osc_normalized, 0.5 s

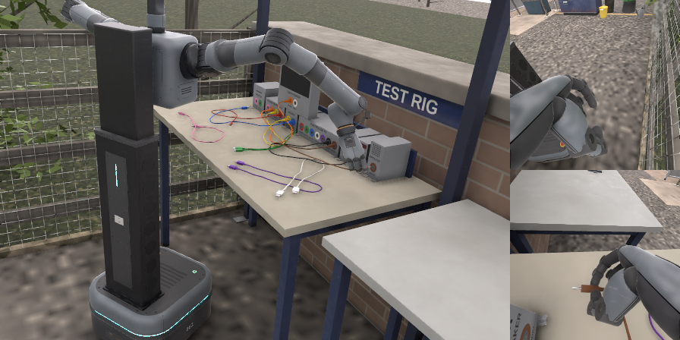R 254 -764 911, 35 -24 -91, -83 -52 -19, 0, tips 16 33 108, 25 54 109, 6 45 64, -14 43 57. L 281 438 991, 5 47 -88, 97 18 15, 18, tips 17 -22 108, 26 -71 109, 6 -44 74, -13 -41 66. Base. Camera -1252 -1207 1568, 79 46 -41, 53 -85 7

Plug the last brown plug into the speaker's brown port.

[0.279, 0.137, -0.186, -0.013, -0.001, 0.206, 0.99, 0.002, -0.021, 0.013, 0.003, 0.016, 0.013, 0.000, 0.000, 0.000, 0.000, 0.000, 0.000, 0.000, 0.000, 0.000, 0.000, 0.000, 0.000, 0.62, 0.000, 0.000, 0.000, 0.000, 0.000, 0.000, 0.000, 0.000, 0.000, 0.000, 0.000, 0.000, 0.000, 0.000, 0.000]
